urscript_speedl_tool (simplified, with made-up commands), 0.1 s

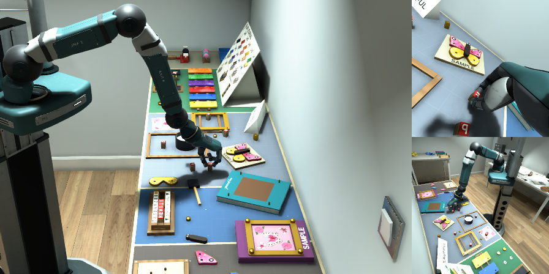R 26 988 1586, 0 99 12, 100 0 1, 5, tips 15 32 125, 15 61 125, 6 44 72. Base. Camera 1017, 1 48 87, 100 -1 0

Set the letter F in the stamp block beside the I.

speedl(in_tool([0.009, -0.003, 0.001, -0.01, -0.68, -1.00]), a=5)
rq_move(251)
set_thumb([0.000, 0.000, 0.000])
set_index([0.000, 0.000, 0.000])
set_middle([0.000, 0.000, 0.000])
set_base([0.000, 0.000, 0.00])
